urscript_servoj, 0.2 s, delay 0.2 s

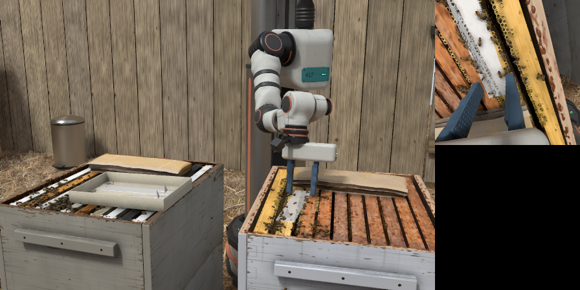R joints 30 18 82 9 -105 -138, 492 -351 609, 12 -13 -98, -73 -68 0, 47. Torso joints 517. Camera 1416 -1017 987, -87 43 -23, 45 90 0
servoj([0.5299, 0.3096, 1.4244, 0.1627, -1.8271, -2.4087])
rq_move(131)
set_torso([0.517])

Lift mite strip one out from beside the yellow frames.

servoj([0.5271, 0.3093, 1.4101, 0.1628, -1.8097, -2.4105])
